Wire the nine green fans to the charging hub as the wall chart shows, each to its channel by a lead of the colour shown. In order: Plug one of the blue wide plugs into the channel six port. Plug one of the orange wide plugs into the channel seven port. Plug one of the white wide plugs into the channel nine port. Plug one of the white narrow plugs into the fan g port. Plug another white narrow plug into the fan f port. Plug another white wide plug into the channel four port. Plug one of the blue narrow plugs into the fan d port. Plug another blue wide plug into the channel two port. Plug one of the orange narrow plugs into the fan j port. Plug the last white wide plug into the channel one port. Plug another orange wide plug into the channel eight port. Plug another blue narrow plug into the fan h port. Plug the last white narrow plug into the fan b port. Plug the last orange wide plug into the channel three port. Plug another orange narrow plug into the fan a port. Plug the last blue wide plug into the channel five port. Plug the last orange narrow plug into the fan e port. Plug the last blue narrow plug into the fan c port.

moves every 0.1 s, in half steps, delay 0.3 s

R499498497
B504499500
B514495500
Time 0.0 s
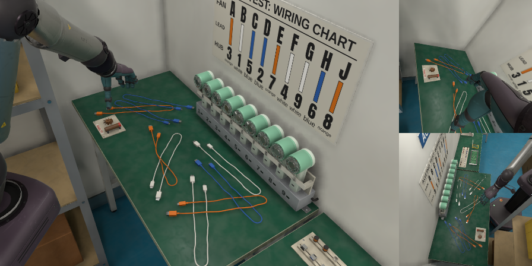C541 R437649473500600500523500597096t515488623i521606624m504606625r487607622l472604602e428544376

B528489500
B541484500
B551481499
B556479499
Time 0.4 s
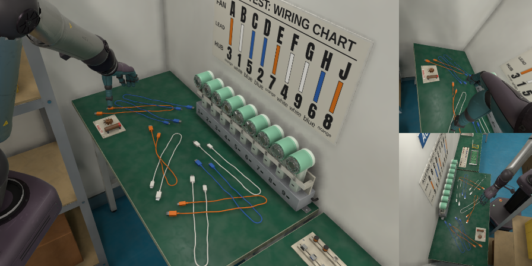C541 R439649475500600500523500597096t515488623i521606624m504606625r487607622l472604602e429544378

B556479500
R501500498 B553481500
B546483500
B536487500
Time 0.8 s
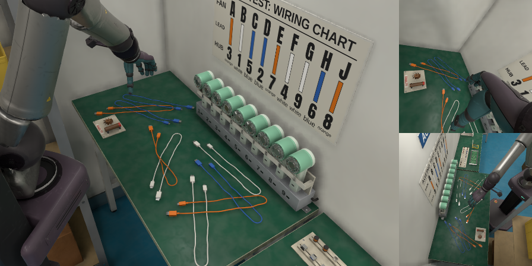C541 R452649495500600500523500597096t515488623i521606624m504606625r487607622l472604602e441544395

B522491500
B509497499
hold
hold
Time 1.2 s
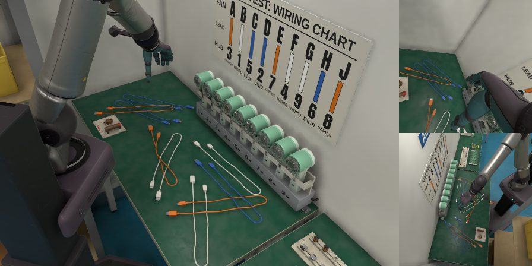C541 R464650512500600499523501597096t515488623i521606624m504606625r487607622l472604602e453544413

hold
hold
hold
hold
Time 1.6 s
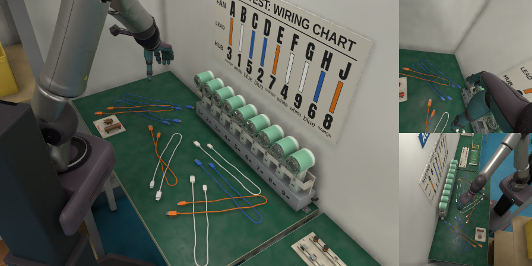C541 R464649511500600500524500597096t515488623i521606624m504606625r487607622l472604602e454544414

hold
hold
Ri499500500m500492500r500498500
Ri497500500m500470494r500475500l501490505
Ri495500500m501447474r501445484l504460505
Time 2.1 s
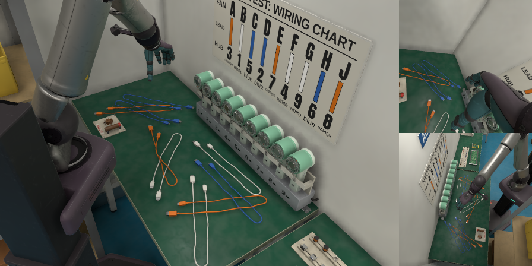C541 R464649512500600500524500597096t515488623i521606624m504606625r487607622l472604602e454544415

Ri495500500m502448453r502440459l507438484
Rm502469457r503461446l506447457
Rr501487461l503475456
Rr501499483l500497472
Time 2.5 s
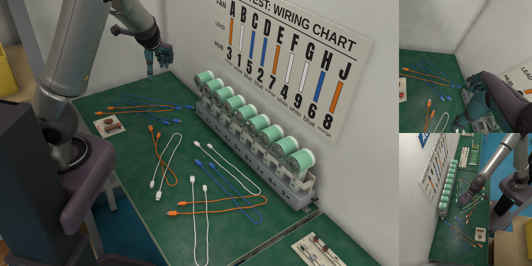C541 R464649512500600500524500597081t515488623i517605624m505563610r488565615l474578610e454544415

Rm500500498r500500496l500501493
Rm500500499l501500498
Rr500500499l501500498
hold
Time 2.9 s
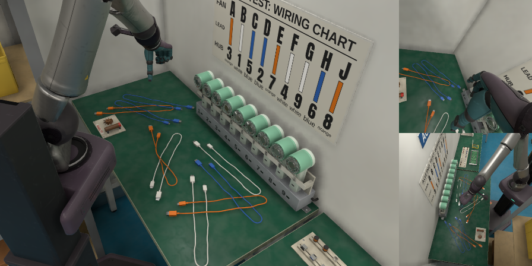C541 R464649512500600500524500597072t515488623i515605624m506543575r490540567l478539562e454544415

R505506493500502500500t500510501i500484501
R515520480501506503500t500512501i500483498
R529544460501514507500t500513501i500485496
R547570437504524512500t500510497i501486483
R559594418505530515500t500511491i501488485
R568606407507534516500t501513483i501490489
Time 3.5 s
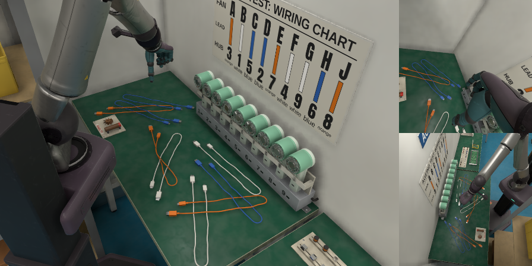C541 R465651511500600500525500597054t515498624i515589623m506544575r490540566l479539560e454544415

R572612402508536516500t501510485i501491497
R575612401509536515500t501511490i501495499
R576614399509538515500t501510497i501495500
R576614399509538515500t500503499i501496499m500500499l500500499
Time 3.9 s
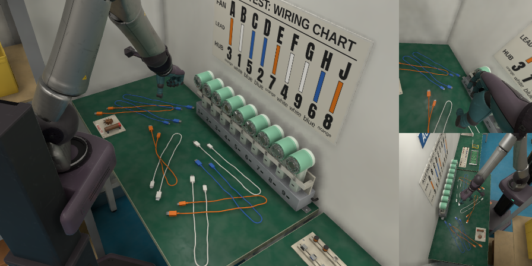C541 R474666498491600503541500591031t516513613i516575608m506544575r490540566l479539560e455545418

R576614399510538513500i500498500
R576614399510538513500t500501500
R576614399511536511500
R572612402513536512500t500503500i500499500
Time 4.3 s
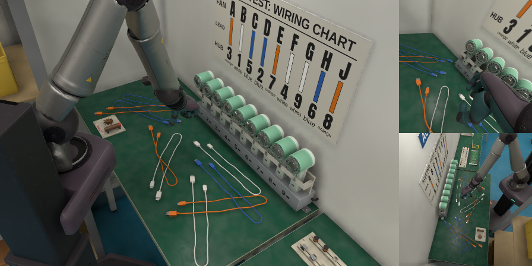C541 R486685483484598512559500581019t517522607i518568607m506544574r490540566l479539560e464551425

R564602412513532510500t500507498i501493498m500500499r500500498l500500499
R551582428510526508500t500502500i500501501m500500501r500500501l500500501
R534558449507518505500m500500501r500500501l500500501
R518530471i499504501r500500501
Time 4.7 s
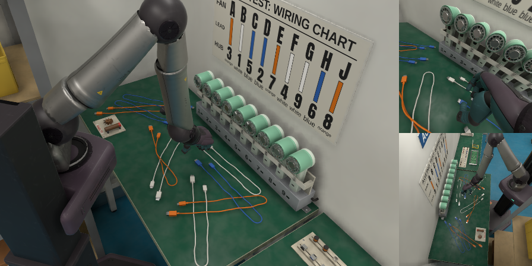C541 R498704467480596522574500567017t517524607i517568607m506544574r490540566l479539559e482567422

R505512487502506501500
hold
R498500499
hold
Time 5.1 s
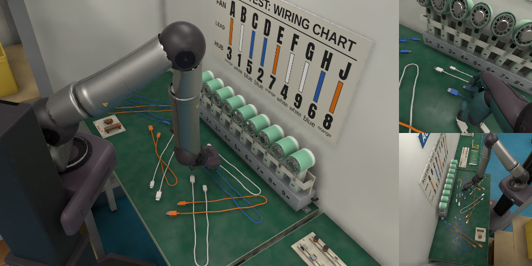C541 R504713459480594527580500560016t517526607i517568608m506543574r490540566l478539560e491578415

hold
R496508516497498497500
R492518531493498495500
R488532545490498494500
R490538546490498492500
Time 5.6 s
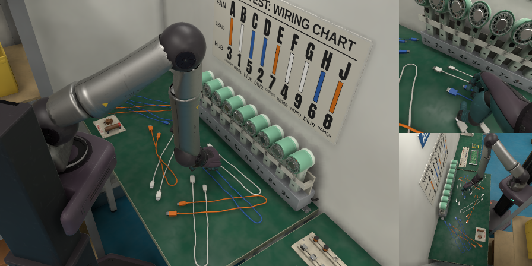C541 R504713459480594528581500559016t517525607i517568608m506543574r490540566l478539560e492579415

R493538534
R495532517
R496522505
hold
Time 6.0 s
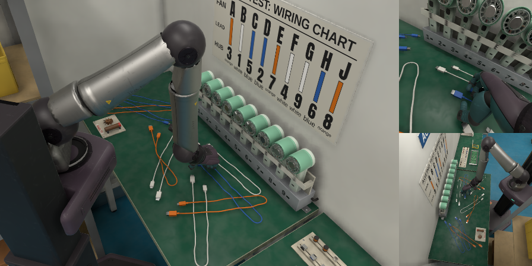C541 R503717465482596523580500560016t517525607i517568608m506543574r490540566l478539560e491582425

hold
hold
Rt501505500i501495500
hold
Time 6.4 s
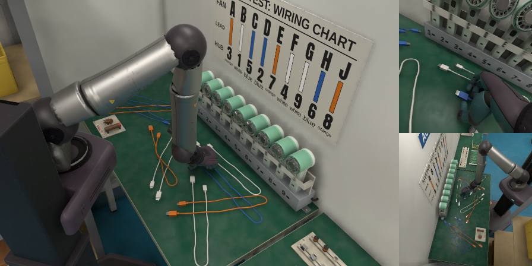C541 R503722467484596522580500560016t517525607i517568608m506543574r490540566l478539560e492586429

Ri501495500
R500500500i500495500
Rt500501500i500495500
Rt499502500i500495500
Rt500503500i501495500
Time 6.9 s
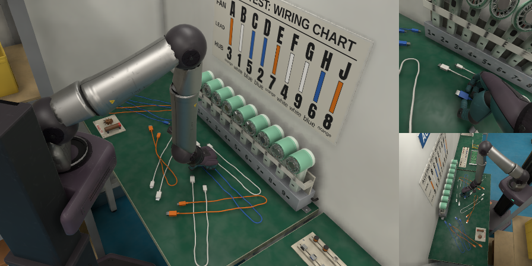C541 R503722467484596522580500560009t518530607i518564608m506543574r490540566l478539560e492586429

R499500497t500500499i500499499
Rt500506497i501494496m500500498r500500498l500500498
Rt501513493i502488492m500500497r500500497l501500497
Rt502514493i503487492m500500497r500500497
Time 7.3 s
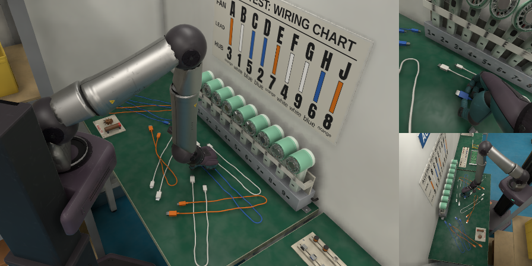C541 R503722467484596522580500560005t518531607i518559608m506543574r490540566l478539560e492586429

Rt501509496i502490495m500500497r500500497l501501497
Rt500506497i501493496m500500497r500500497
Rm500500497r500500497l501501498
Rm500500497r500500497l500500498
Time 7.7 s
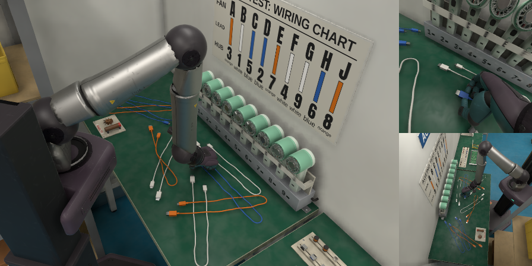C541 R503722467484596522580500560004t518532606i518559608m506544572r490540564l479539557e492586429

Rm500500497l500500498
Rm500500497r500501497l500500498
hold
Rm500500497l500501498
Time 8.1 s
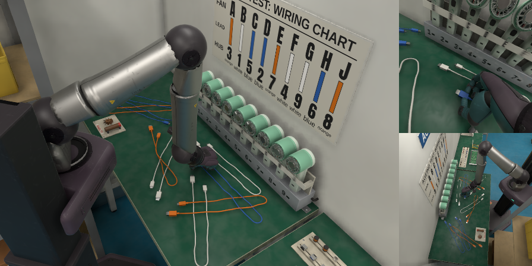C541 R503722467484596522580500560004t519533606i518559608m506544568r490540560l479540554e492586429

R496498498
Rm500501498r499501499
hold
hold
R498486499r500501499l500501499
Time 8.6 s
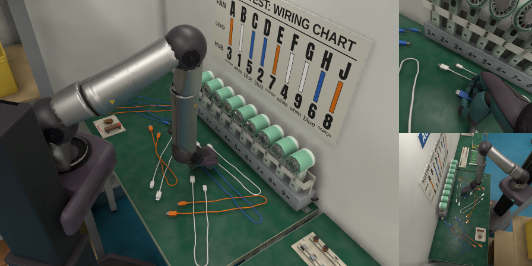C541 R503722467484596522580500560004t519533606i518559608m506544564r490541557l479541552e492586429

R499468497
R500442496500504500500
R503424493502512501500
R510424487505532504500
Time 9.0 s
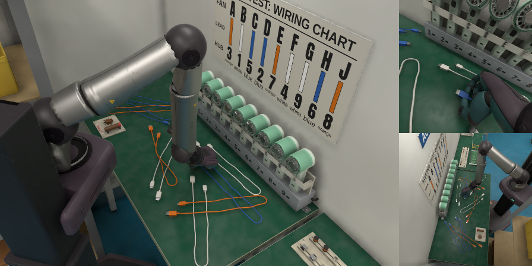C541 R502721467484596522580500560005t519533606i518559608m506545563r490542556l478541551e492586429

R517436479510550506500
R524450473514564508500
R527460472515570506500i502491495r500501500
R529470471516574504500
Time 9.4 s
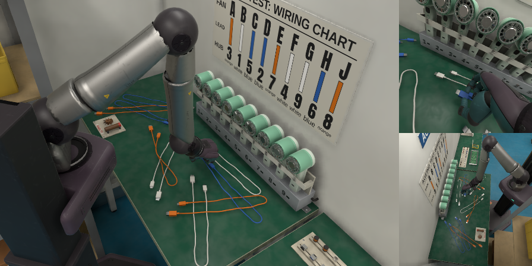C541 R504710466485596525586500552005t519533606i518559608m506545563r490542556l478542551e487576427

R527478470516574502500t500508495i502490494
R527488470515574500500t500510494i502488493
R527494470515574500500t500512494i502486492
R527500472514574497500t500513493i503485491
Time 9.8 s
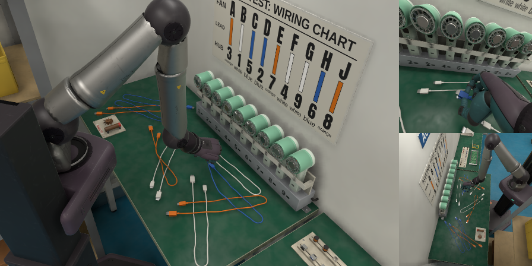C541 R509704462494592538599500515005t519533606i519559608m506545563r490543556l478542551e483570427

R527502472515574495500t501515492i502484490
R527508472514574493500t502515491i496485490
R527512472514574493500t503517491i501482489
R526520474513574490500
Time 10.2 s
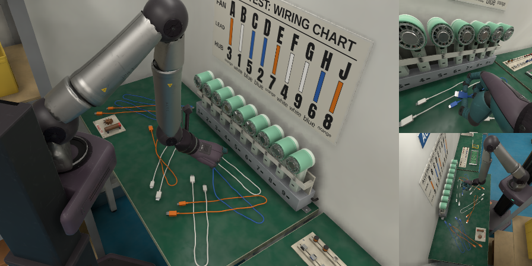C541 R514702458512589545596500473004t517533606i524559608m506545563r490543556l478542551e482571432

R529528477513572490500
R539540490509566489500e520560536
R549548501507554492500t502516491i503483490e522564531
R555552514505538493500t502514492i503485491r500500499e521564528
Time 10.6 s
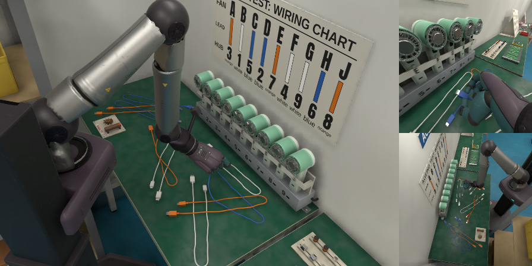C541 R519705453534584542577500437004t518533607i518559609m506545563r490543556l478542551e482575439

R554550520503522497500t501510495i502489494m500501499e520560521
R549544524501512498500t501508496i502490495e517552516
R540534523
R526522517
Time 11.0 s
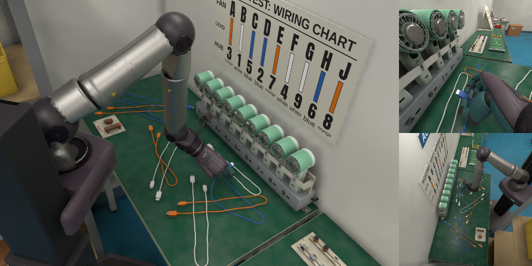C541 R528712453549580533556500417004t518533607i518559609m506545563r490543556l478542551e486585444

hold
hold
hold
hold
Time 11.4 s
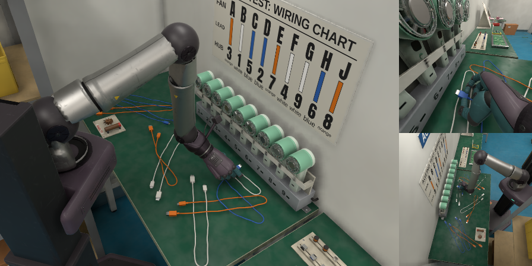C541 R535718457551580532553500415005t518532607i519559609m506546562r490543555l478542550e488592446

R511500509498498499500
R521500517497498497500
R531500524
R533500524497500497500
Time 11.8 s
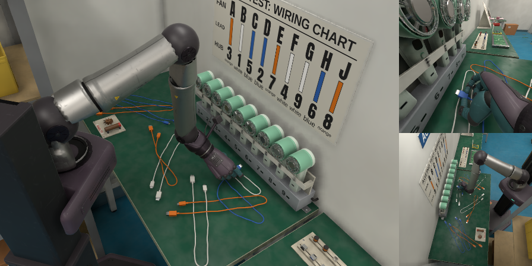C541 R535718457551580532553500415005t518532607i519559609m506546562r490543555l478542550e488593446

R528500520
R522498515
R515498510
R510498506
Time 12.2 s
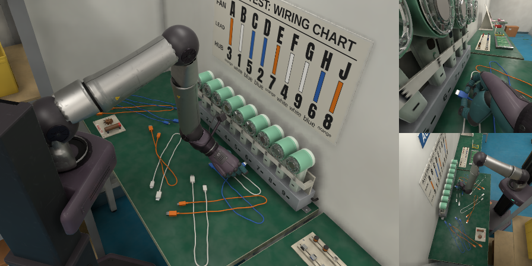C541 R540718461552580531554498416005t518532607i519559609m506546562r490543555l478542550e488595448

R506496502500502500500
R504492502502506501500
R502488501502508501500
R504486502502508501500
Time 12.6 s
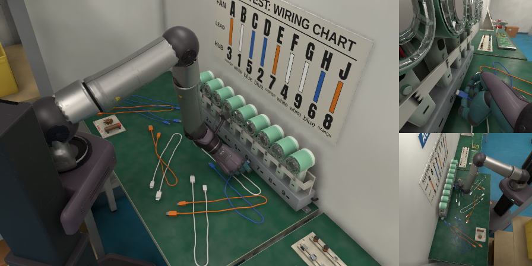C541 R543718463552580530553497416005t518532607i519559609m506546562r490543555l478542550e488596448

R504484502502508501500t501510495i501489493m500500501
R503486503504508502500t502512494i502487492
Rt503513493i503485491
R502492501502504501500t503515492i502484490
